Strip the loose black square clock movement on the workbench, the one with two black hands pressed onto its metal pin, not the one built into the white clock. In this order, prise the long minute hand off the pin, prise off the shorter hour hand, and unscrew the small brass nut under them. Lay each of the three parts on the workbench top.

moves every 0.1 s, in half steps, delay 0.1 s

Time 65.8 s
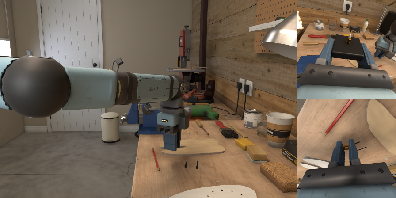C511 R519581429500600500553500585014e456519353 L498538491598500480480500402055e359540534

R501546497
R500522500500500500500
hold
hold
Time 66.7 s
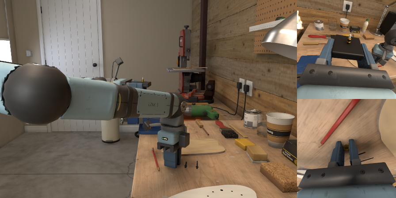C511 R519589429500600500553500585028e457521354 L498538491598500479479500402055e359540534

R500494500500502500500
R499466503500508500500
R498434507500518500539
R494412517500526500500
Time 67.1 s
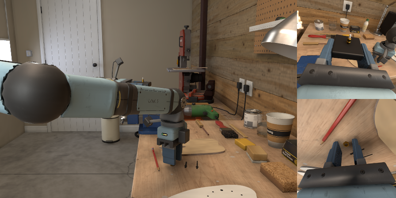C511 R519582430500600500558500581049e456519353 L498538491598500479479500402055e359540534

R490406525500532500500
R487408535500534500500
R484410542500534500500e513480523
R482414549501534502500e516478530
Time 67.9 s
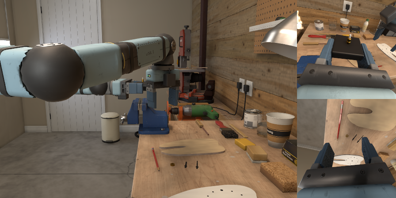C511 R512543450500600500591500541067e462512364 L498538491598500480480500402055e359540534

R475432569500534500500
R472438573500534500500
R471444577500534500500e516476565
R469450582500534500500e514474572
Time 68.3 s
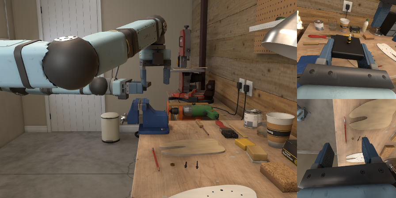C511 R506529466500600500599500516067e466508378 L498538491598500479479500402055e359540534

R468458585500534500500
R466474587500534500500
R469490588500534500500
R473520570500528500500
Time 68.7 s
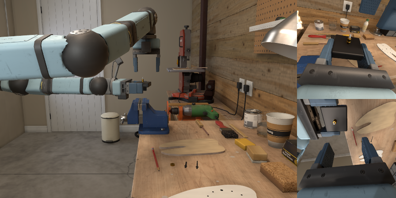C511 R499522485500600500599500490067e468505395 L498538491598500480480500402055e359540534

R481546548500522500500
R491556522
R500554504e500516494
R501542497502500499500
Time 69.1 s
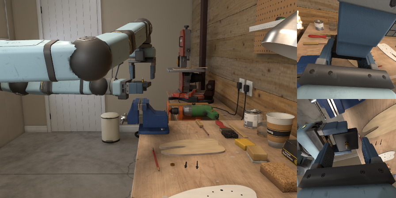C511 R496533492500600499598500480067e468509398 L498538491598500480480500402055e359540534

R499528498
R500514500
hold
hold
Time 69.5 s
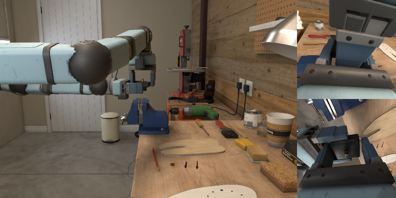C511 R496537492500600500598500480067e468510397 L498538491598500479479500402055e359540534

hold
R498500501500500500460
R500500500500500500460
R500500500500500500460
R500500500500500500490
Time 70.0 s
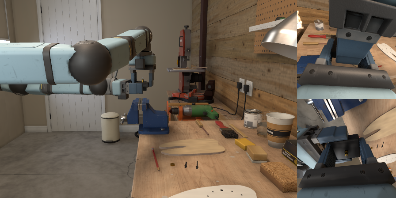C511 R496537492500600500598500480055e468510397 L498538491598500479479500402055e359540534

R500500500500500500490 L500500500500500500521
R500500500500500500490
hold
hold
L484500504
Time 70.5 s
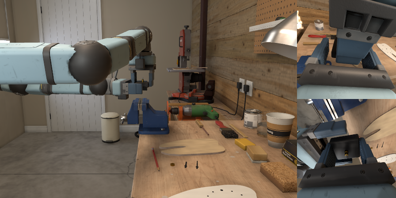C511 R496537492500600500598500480055e468510397 L498538491598500480480500402076e359540534

L457500510
R512498493 L434500516
R533498479 L421500517
R552502457 L424500514500500500518e455510574
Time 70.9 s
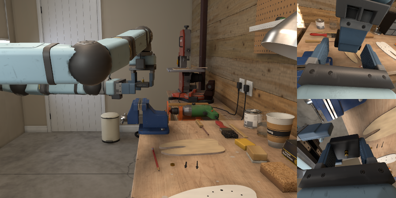C511 R498537490500600500598500480055e468510396 L487538494598500480480500402076e351544549

R563504436 L434500512e459506562
R567504423500508500500 L447500511
R567506422500520500500 L458500507
R564508420500532500500e497496456 L474500505
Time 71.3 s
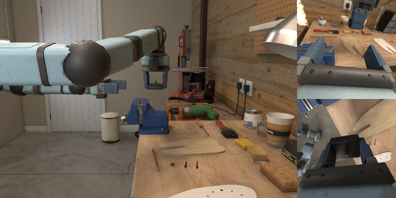C511 R512538476500600500597500475055e467511387 L474538496598500480480500402094e343546560

R563512419500544500500 L490500502
R562514419500550500500 L497500499
R560518420500550500500
R560520420500550500500
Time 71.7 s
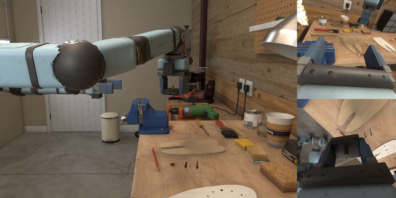C511 R526541458500600500583501445055e466512379 L471538497598500480480500402094e343546561

R560522420499552498500 L501500502
R557530423499552498500e496502478
R557536423498550501500e496500484
R556542426500550500500
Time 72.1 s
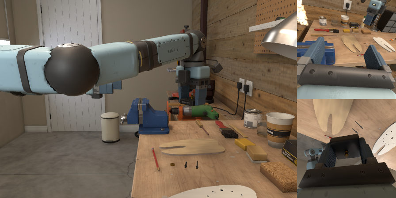C511 R539547440500600500555500417055e465512374 L471538497598500480480500402094e342546561

R551550430500550500500
R548560435499550498500
R545570443499550498500
R536580452500546500500
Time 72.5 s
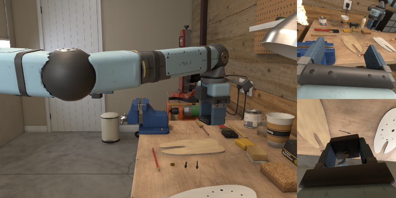C511 R550559425500600500519500402055e464517373 L471538497598500480480500402094e342546561

R527588464500538500500
R519590478499524498500
R510586488499510498500e502528516
R504572494e501520515
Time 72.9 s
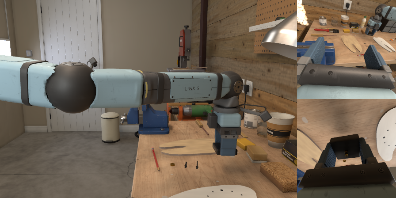C511 R555578418500600500495500400055e464524377 L471538497598500480480500402094e342546561

R501550497
R499530498
R500512500
hold
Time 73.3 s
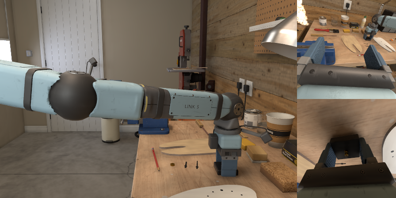C511 R556588417500600500495500400055e464526379 L471538497598500480480500402094e342546561

hold
hold
R500500500500500500515
hold
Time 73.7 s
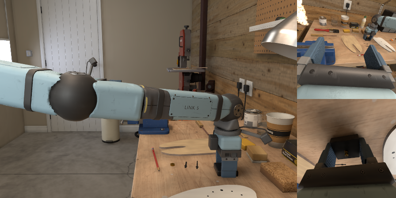C511 R556588417500600500495500400056e464526379 L471538497598500480480500402094e342546561

hold
hold
R500482500
R500448500
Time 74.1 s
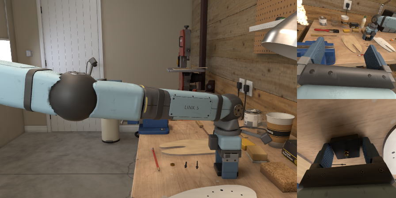C511 R556587417500600500495500400070e464526378 L471538497598500480480500402094e342546561

R494420500500500500524
R484406497
R469410497
R451424495
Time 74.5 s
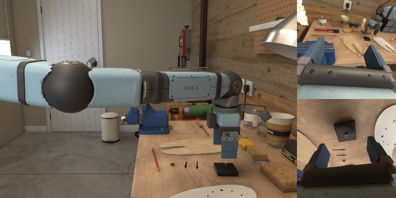C511 R552568417501600500495500400094e463519370 L471538497598500480480500402094e342546561

R442444494
R447460494
R463476497e486482463
Re495492487
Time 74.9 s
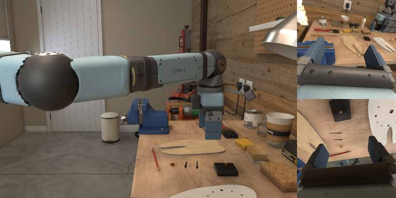C511 R541558416501600500495500400094e459515358 L471538497598500480480500402094e342546561

R497500499
R500504500
hold
hold
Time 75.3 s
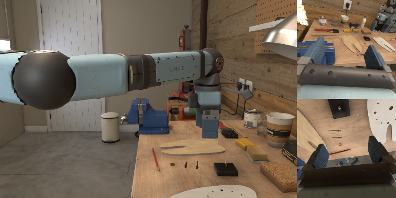C511 R541558416500600500495500400094e459515358 L471538497598500480480500402094e342546561

hold
R501500502 L500500500
hold
hold
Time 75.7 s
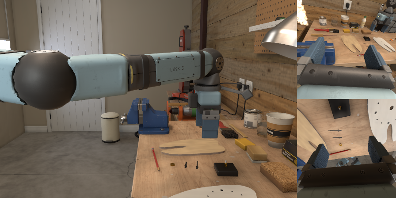C511 R541558416500600500495500400094e459515358 L471538497598500480480500402094e342546561

hold
hold
hold
hold
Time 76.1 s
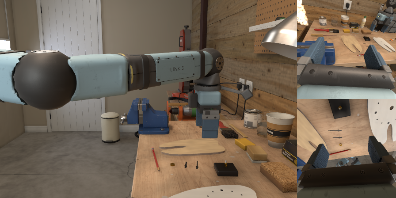C511 R541558416500600500495500400094e459515358 L471538497598500480480500402094e342546561

hold
hold
hold
hold
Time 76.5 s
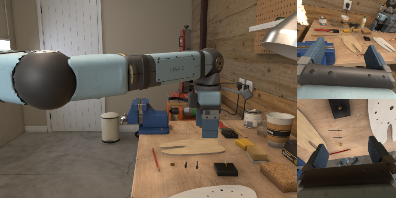C511 R541558416500600500495500400094e459515358 L471538497598500480480500402094e342546561

hold
hold
hold
hold
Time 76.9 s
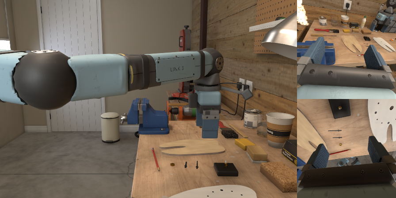C511 R541558416500600500495500400094e459515358 L471538497598500480480500402094e342546561

hold
hold
hold
hold
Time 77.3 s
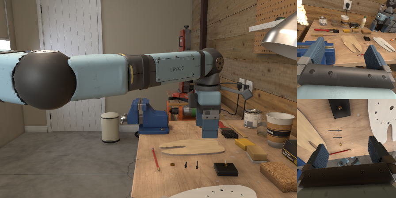C511 R541558416500600500495500400094e459515358 L471538497598500480480500402094e342546561

done
